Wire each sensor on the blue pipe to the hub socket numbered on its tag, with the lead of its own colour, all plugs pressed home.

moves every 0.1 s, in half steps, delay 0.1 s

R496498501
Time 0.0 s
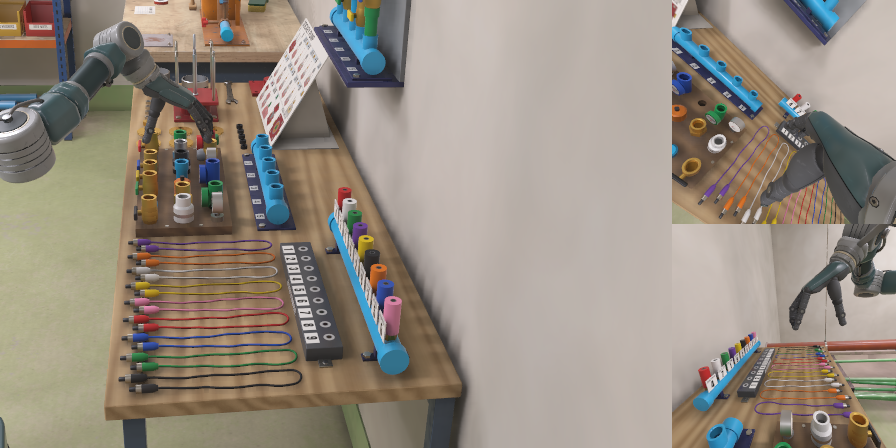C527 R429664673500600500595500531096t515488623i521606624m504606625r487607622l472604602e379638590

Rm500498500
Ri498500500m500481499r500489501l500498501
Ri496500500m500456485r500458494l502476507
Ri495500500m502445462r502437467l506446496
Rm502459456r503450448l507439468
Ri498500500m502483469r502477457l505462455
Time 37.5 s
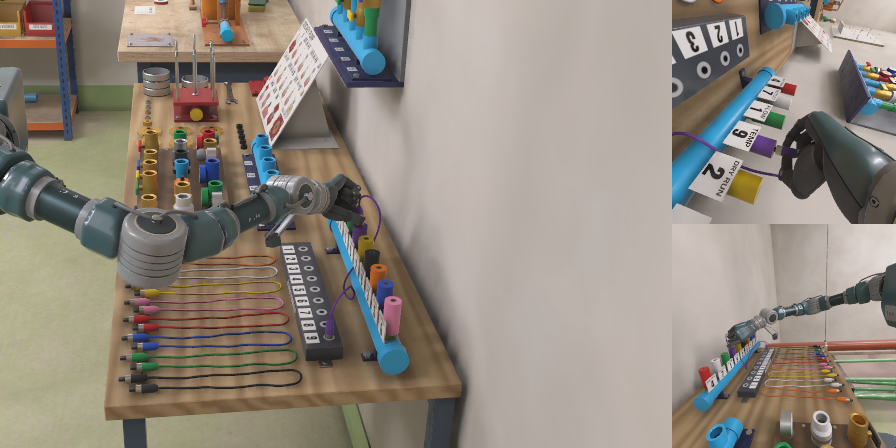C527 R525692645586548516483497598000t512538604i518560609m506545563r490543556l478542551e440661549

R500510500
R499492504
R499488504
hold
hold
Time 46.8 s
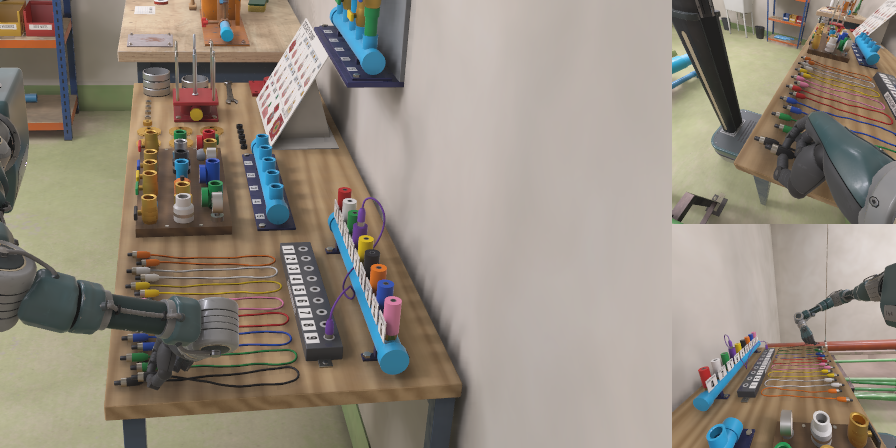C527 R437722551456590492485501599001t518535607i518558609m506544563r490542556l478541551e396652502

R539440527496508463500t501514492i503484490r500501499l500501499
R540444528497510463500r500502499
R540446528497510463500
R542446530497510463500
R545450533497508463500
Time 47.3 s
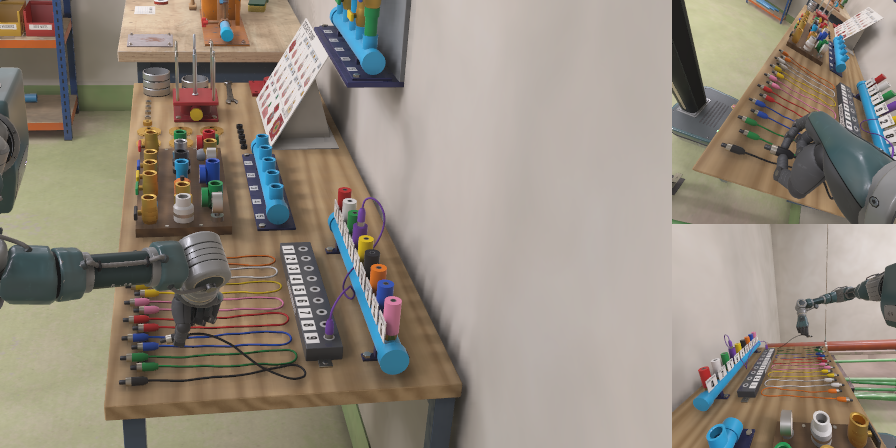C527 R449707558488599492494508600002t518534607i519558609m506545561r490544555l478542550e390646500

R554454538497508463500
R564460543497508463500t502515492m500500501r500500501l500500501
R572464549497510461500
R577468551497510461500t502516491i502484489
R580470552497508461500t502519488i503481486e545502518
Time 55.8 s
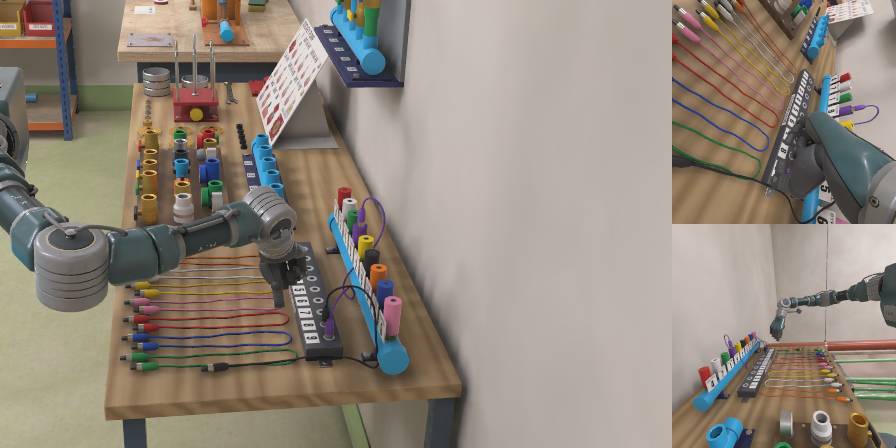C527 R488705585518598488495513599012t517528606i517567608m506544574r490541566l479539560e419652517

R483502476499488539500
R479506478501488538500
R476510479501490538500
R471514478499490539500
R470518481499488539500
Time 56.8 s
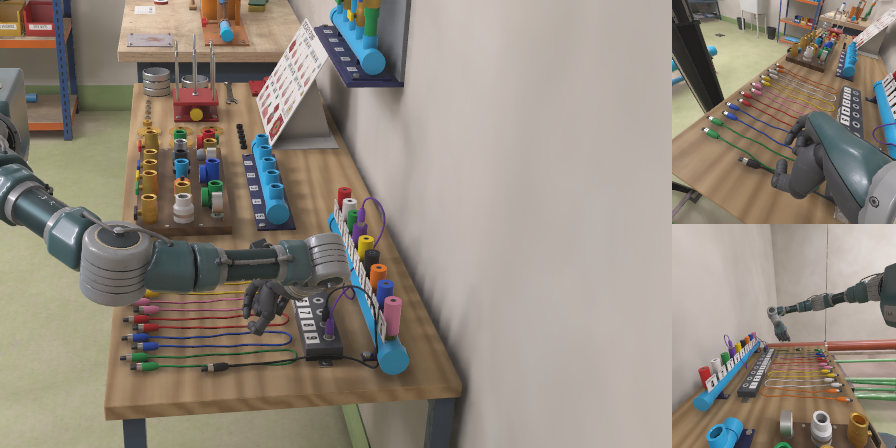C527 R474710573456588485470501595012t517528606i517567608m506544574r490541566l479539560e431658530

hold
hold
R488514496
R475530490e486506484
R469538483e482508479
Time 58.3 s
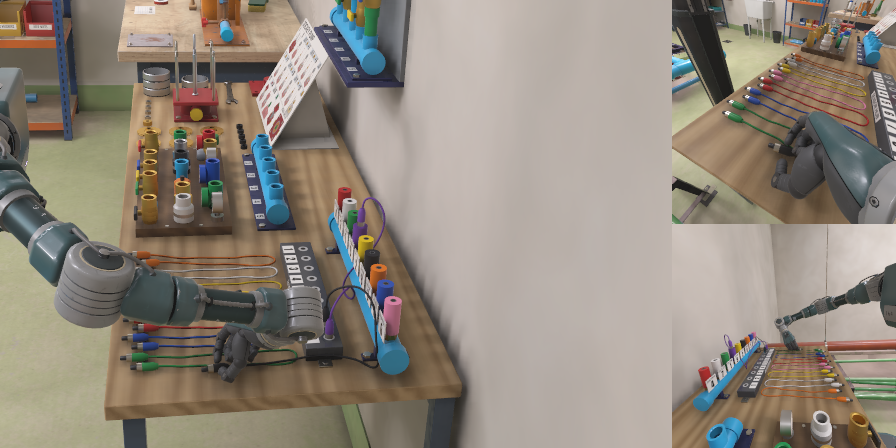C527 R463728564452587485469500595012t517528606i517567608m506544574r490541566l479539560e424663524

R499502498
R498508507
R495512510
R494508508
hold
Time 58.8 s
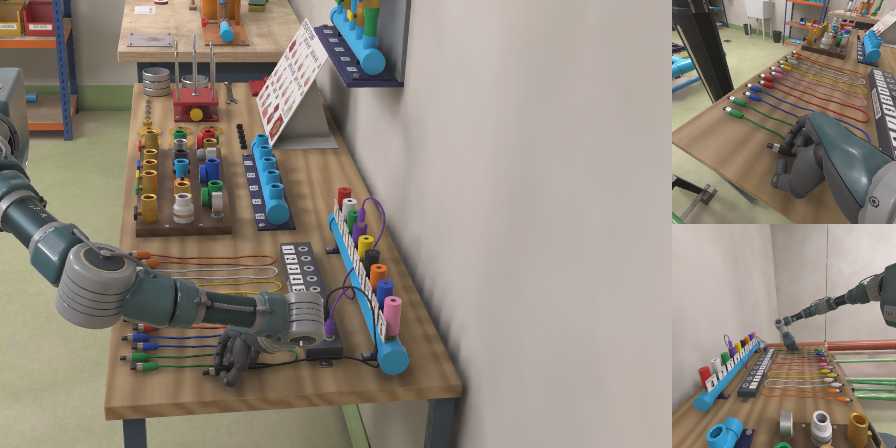C527 R463729563452587485469500595012t517528606i517567608m506544574r490541566l479539560e424664524

hold
Ri500500501
Rt501502501i500498501
Rt500504501i500496501
Rt500504500i500495500
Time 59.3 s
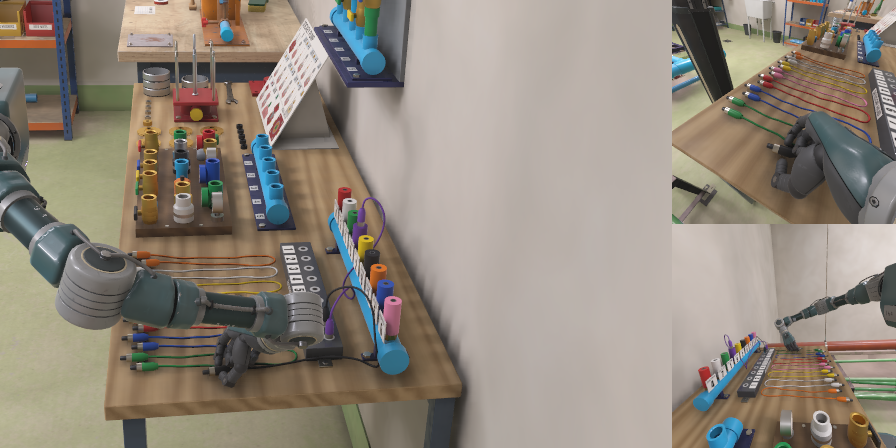C527 R463729564453587485469500595011t517528606i518565607m506544574r490541566l479539560e424664524

Rt500504500i500495500
Ri501495500
Ri501495500
Rt500499499i500499499
Rt501508495i501491495m500500499r500500499l500500499
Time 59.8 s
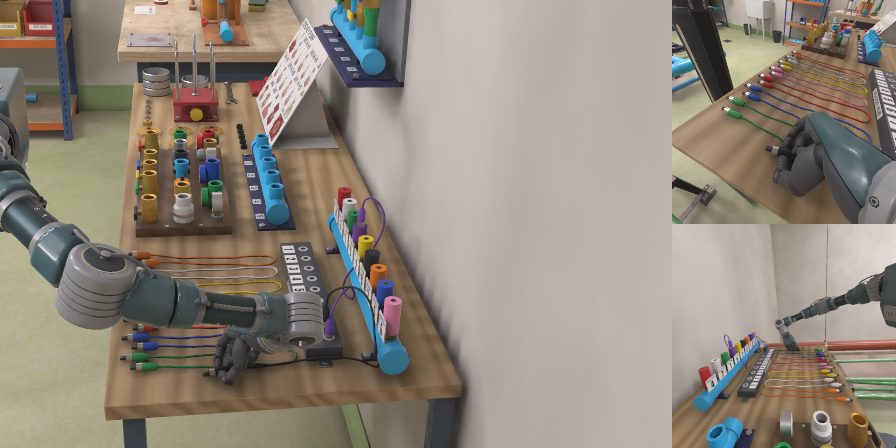C527 R463730564453587485469500595004t517533607i518560608m507544574r490541566l479539560e424664525

Rt502518490i503483489m500500497r500500497l500500497
Rt503523486i505478485l501500497
Rt503523486m500500497r500500497
Rm500500497r500500497l501501498
Rt503523485i505478484m500500497l500500498
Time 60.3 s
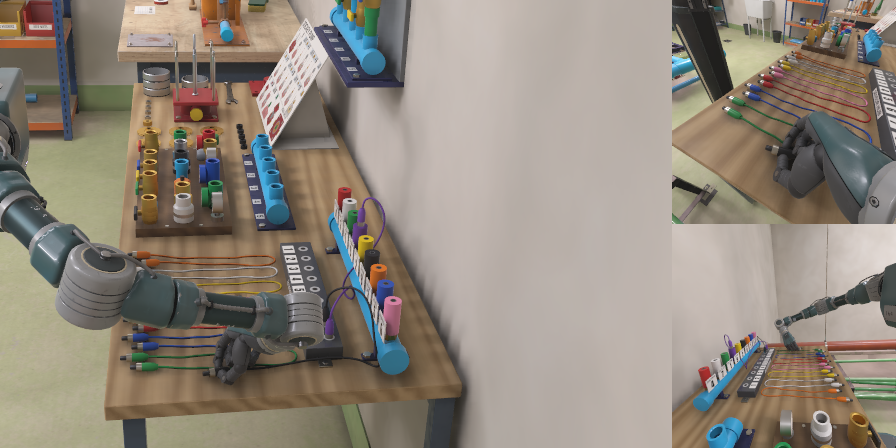C527 R463730564453587485469500595002t518534606i519558608m507544571r490540563l479539557e424664524

Ri505477484m500500497r500500497l500500498
Rt503523484m500500497r500500497l500500498
R499498503
R499484503t503524484i505477483m500500497r500501498l500501498
R496470501
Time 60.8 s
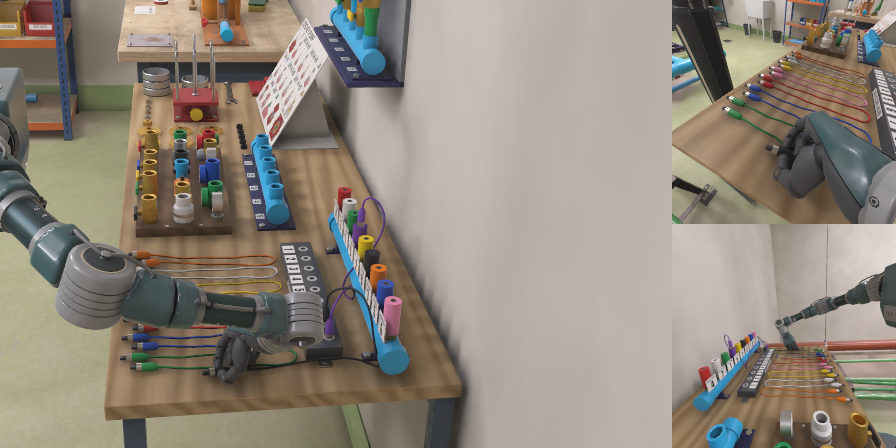C527 R463729564453587485469500595001t518535606i518558608m507544566r491540559l479540553e424664524

R496462501
R496462501i505476482m500501498r499501499l500501499
R499474503500502500500
hold
Rr500501499l500501499
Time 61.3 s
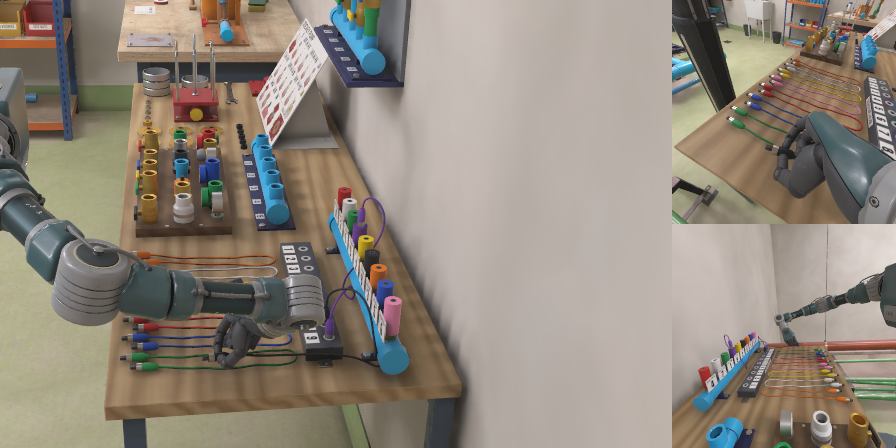C527 R463722564453587485469500595001t518535607i519558609m507545563r490542557l478541552e423661522

hold
R498494501t504526481i506474480r500501499
R499474503499500498500t504528479i506473478
R505448507502500493500t504528478i506473477
R517428517504500482500e493466486
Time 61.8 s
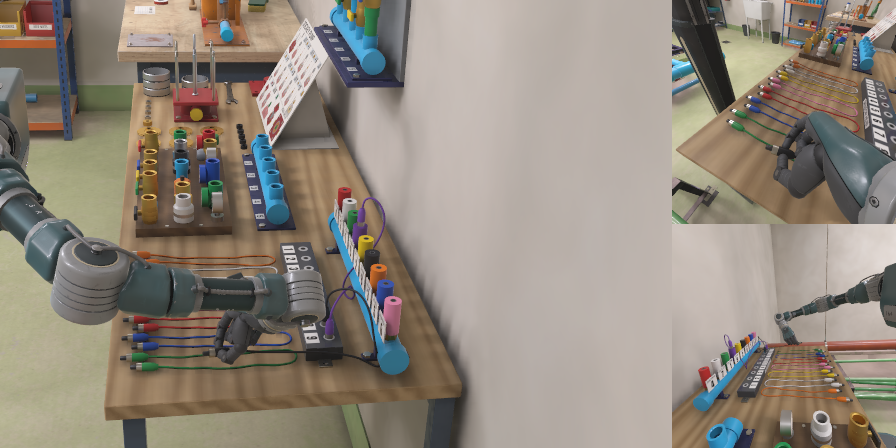C527 R464718564453587485470500595001t518535607i518558609m507545563r490543556l478542551e423660522

R526418527506502470500e490462482
R532416531509502465500e490466484
R534418530508504463500e491470486
R535420532508504463500
R535422532508502463500
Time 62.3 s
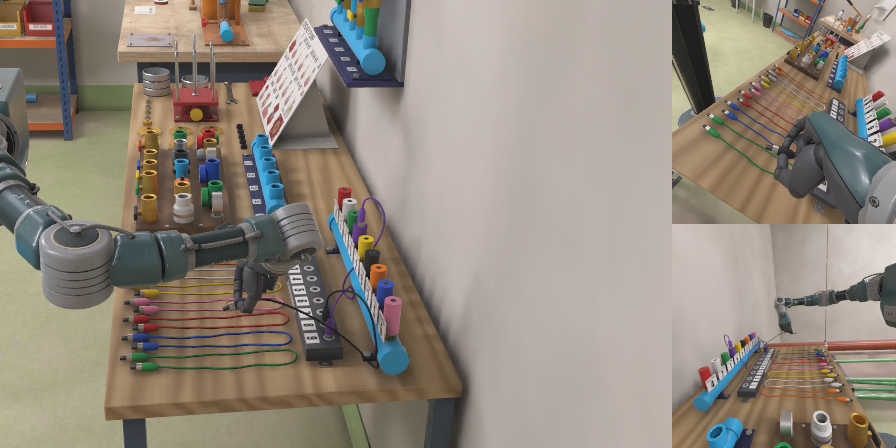C527 R473698571479598492472502596001t518535607i519558609m507545563r490543556l478542551e420651518

R540428537508502463500
R546432541508502463500
R555442548508502463500
R562450555510502463500
R567456559510504463500e525486523
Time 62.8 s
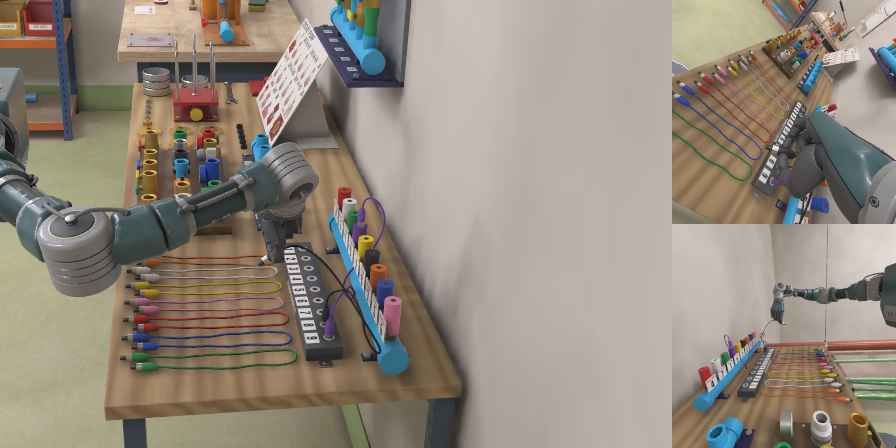C527 R487680582513599500475503597001t518535607i519558609m507545563r490543556l478542551e422647518

R570458560508504463500
R572458559508502463500
R572460559508502463500
R572462559508502463500
R570462560508502463500
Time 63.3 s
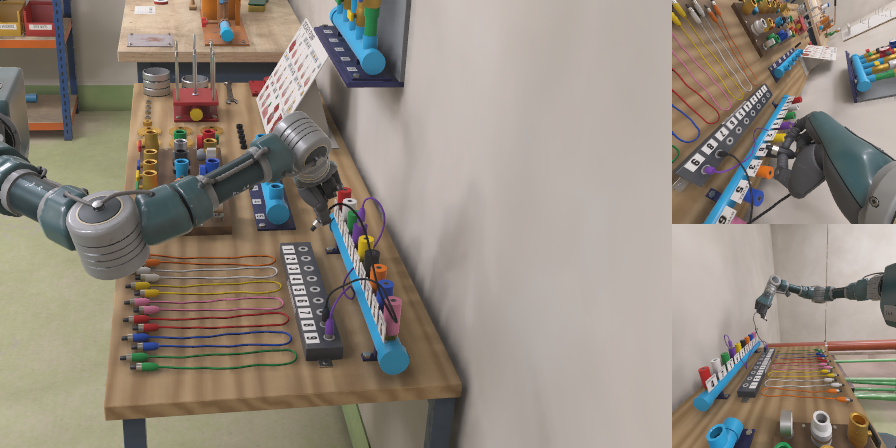C527 R508669599544589508478503598001t518535607i519558609m507545563r490543556l478542551e429644527

R570462560508502463500
R570464560508504463500e527498539
R567474557508504463500e524504538
R560490551508502461500e517516530
R539534537509502465500
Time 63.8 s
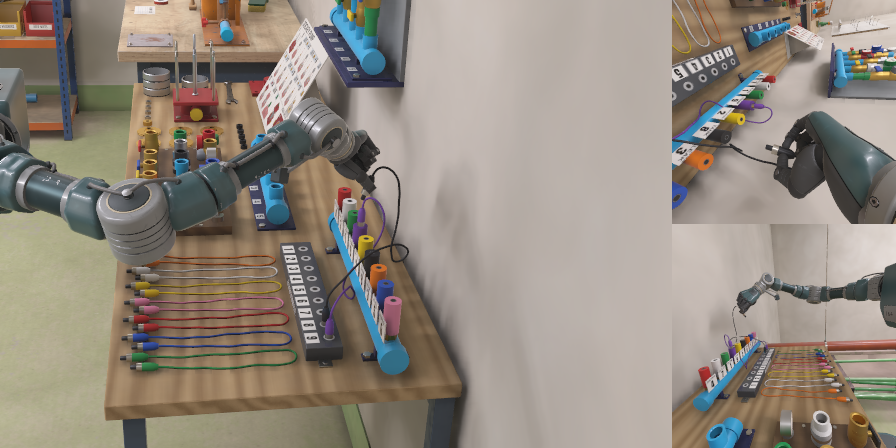C527 R528660614571570513481501598001t518535607i519558609m507545563r490543556l478542551e437644537

R516578520508502469500
R499602504506502475500
R492600501503502480500
R490584501502500489500e483546489
R492560501e490528495
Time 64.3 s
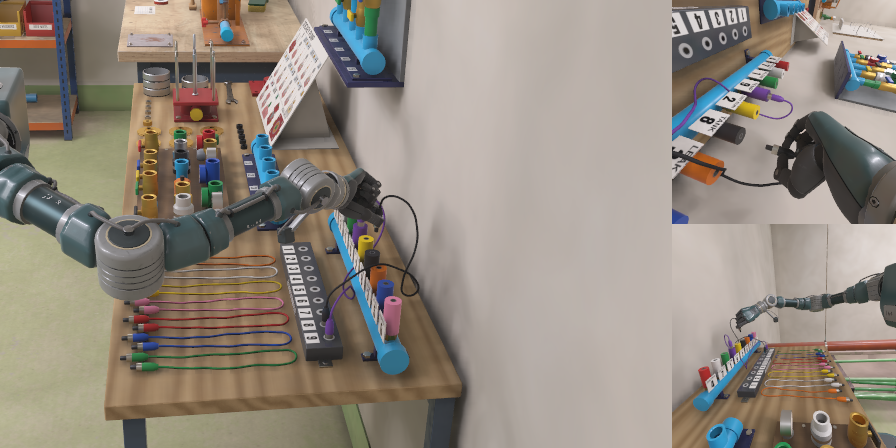C527 R531680618585551515483500599001t518535607i519558609m507545563r490543556l478542551e434658536

R496530501
hold
hold
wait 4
R495498504
hold
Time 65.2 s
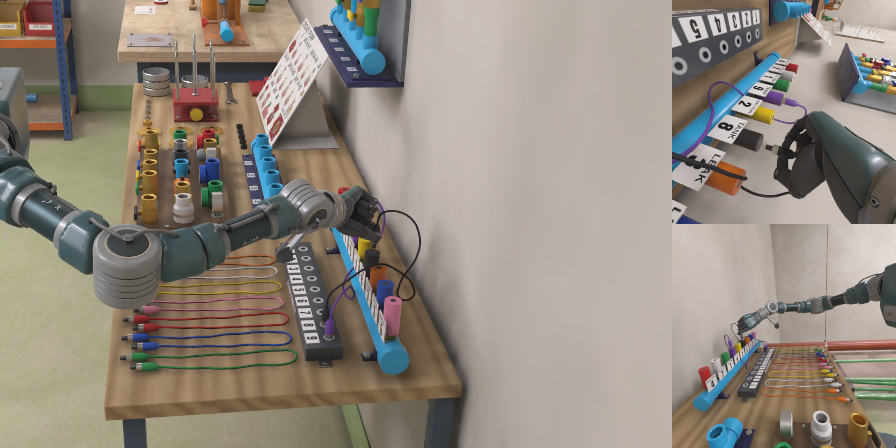C527 R531686618585550515483499598001t518535607i519558609m507545563r490543556l478542551e433662535

hold
hold
R494506500
R490514497
R491514499
R496510501
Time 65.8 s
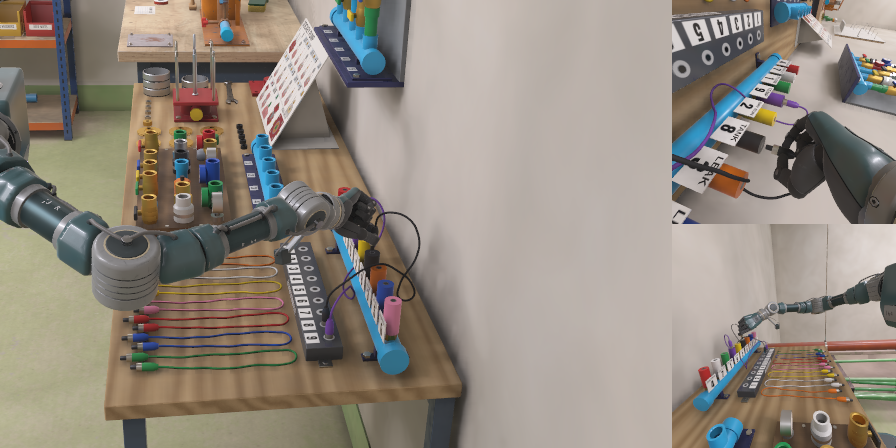C527 R530687618585550515483499598001t518535607i519558609m507545563r490543556l478542551e432662534

R499506504
R502502506
R505502507
R505502507
R499504503t504527479i507472476
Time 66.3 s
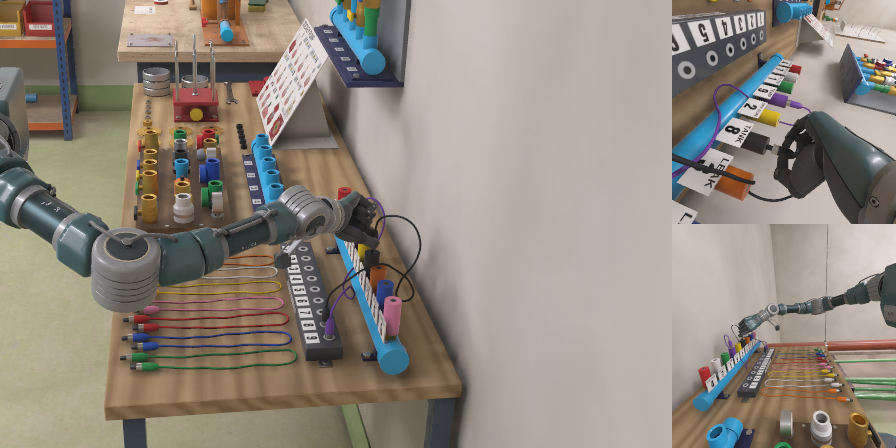C527 R531689618585550515483499598001t518536607i519558609m507545563r490543556l478542551e433663535

R494504500
R494504500
hold
hold
R494506500
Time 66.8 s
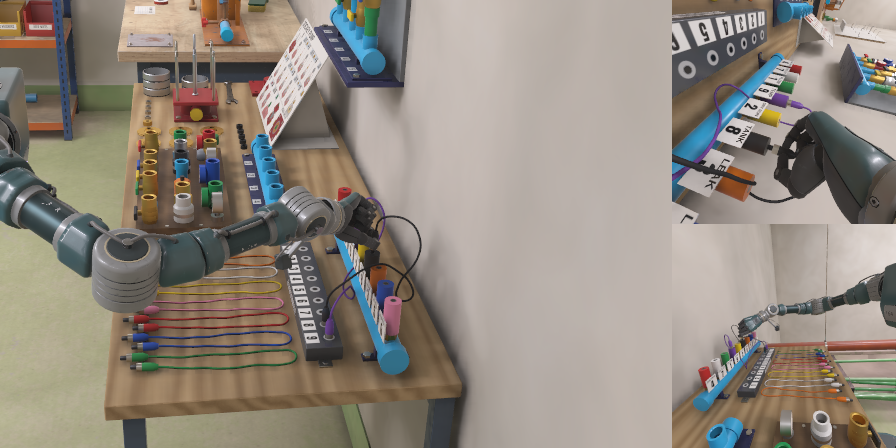C527 R531689618585550515483499598001t518536607i518558609m507545563r490543556l478542551e432663535

R491508499
R491512499
R493516498
R495522498
R496528495
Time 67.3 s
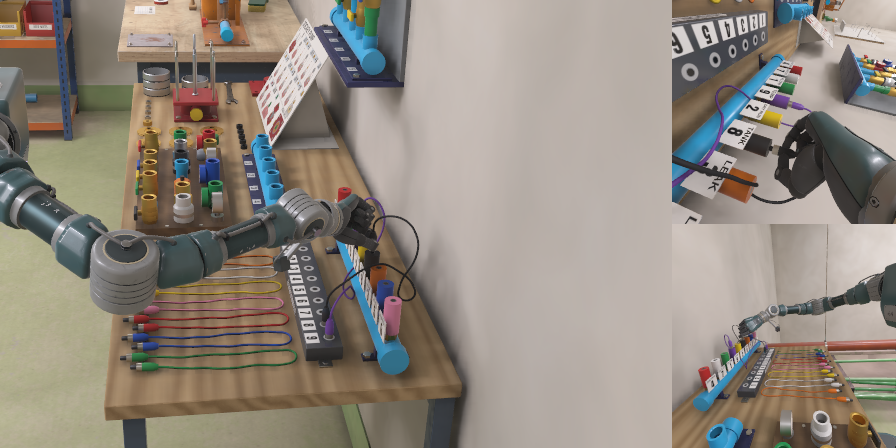C527 R530690618585550516483499598001t517536606i518559609m507545563r490543556l478542551e432664535

R495536493
R495540493
R495538493
R495532493
R495526493
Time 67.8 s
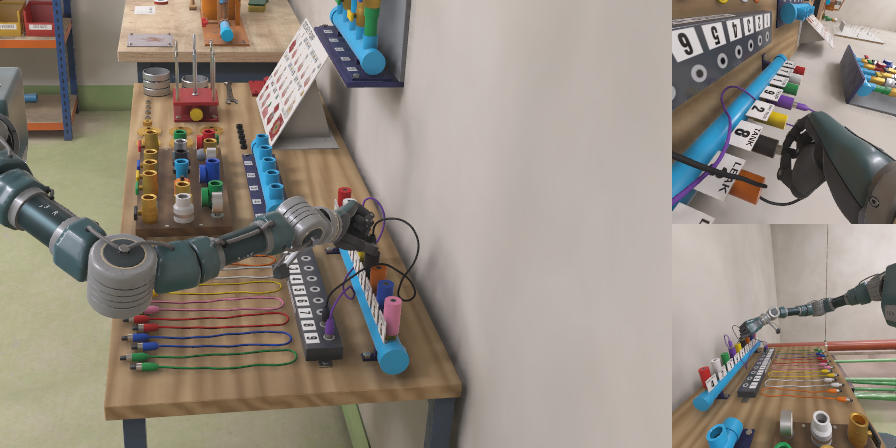C527 R530692617586549516483498598000t514537605i518560609m507545563r490543556l478542551e431666535

R498524494
R497510499
R497496503
R498494505
hold
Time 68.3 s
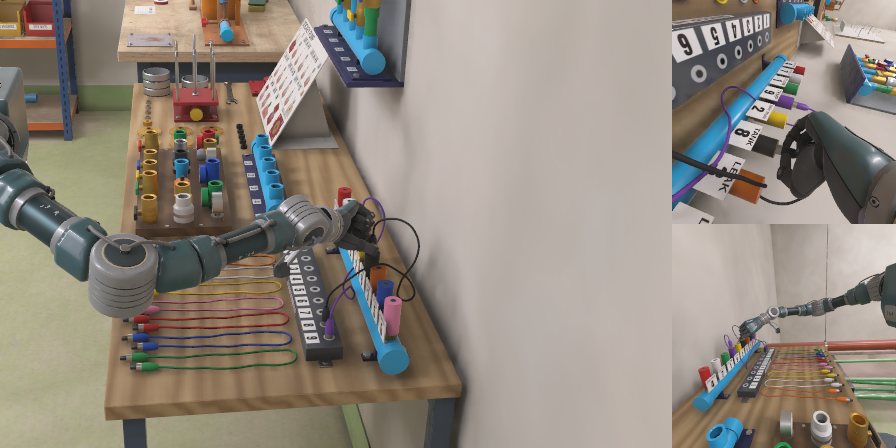C527 R530692617585550516483499598000t515537605i518560609m507545563r490543556l478542551e432666535

hold
R496494501t505520487i506476484
Rt502507496i502491496
Rt500499500i500501500
hold
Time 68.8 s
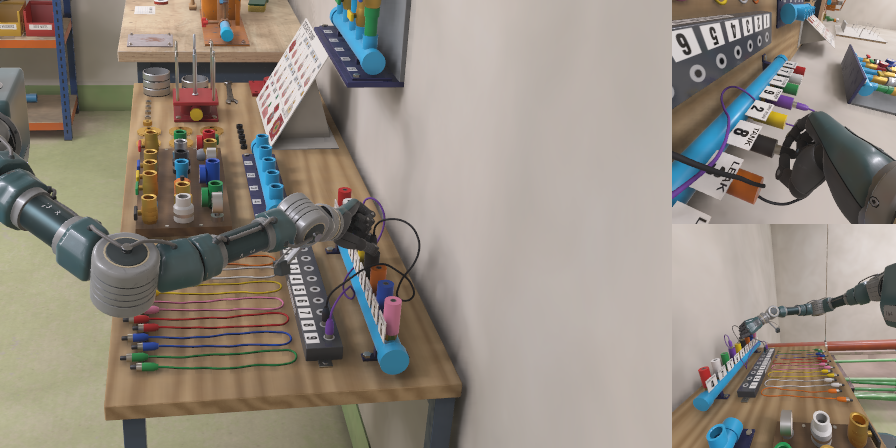C527 R530692618585550515483499598001t516536606i518560609m507545563r490543556l478542551e432665535

Rt499498500i499502500
Rt500498500i500502500
Rt500494500i500505499m500499502r500499501l500499501
Rt501493500i500506498m500499506r500499502l501497503
Rt501495501i499503499m500498507r500498506l501498505
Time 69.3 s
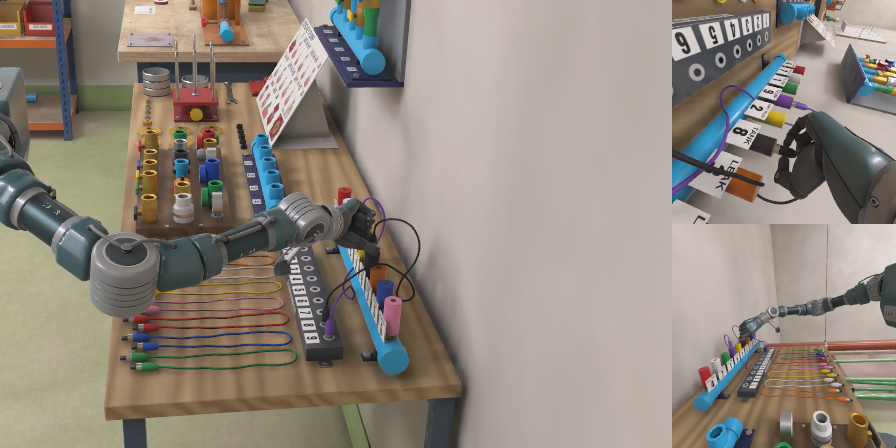C527 R530691617585550515483499598008t516532605i518565609m507544564r490542556l478542551e432665535

Rt501498501m500499507r500499504l500499503
R481492500i500499500m500500505l500501504e495488487
R461480497i500499500m500501504r500498503l500499504
R437466490499500509500t501500500r500498503l501499504
R418460491497500520500r500499503
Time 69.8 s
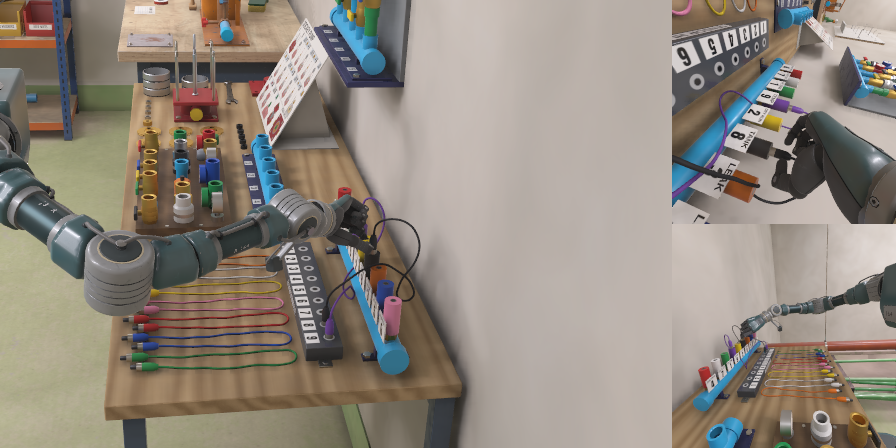C527 R525689617585551515483499598012t517528606i517567608m507544573r490540562l478539558e430662532

R414468496494500530500
R419484510494500536500r500501501
R427502522492500539500r500501501
R431514526492500539500r500501501
R432518530494500538500
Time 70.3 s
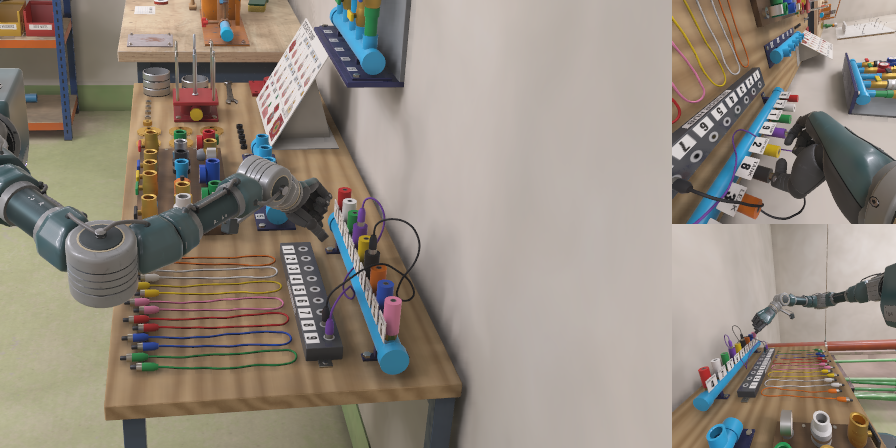C527 R504686617567574512483500599012t517528606i517566608m507544574r490540565l479539559e427655525

R434520530494500538500r500500501e514490514
R435520531494500538500e517488519
R435520531492500539500
R435522531492500539500
R435520531494500538500
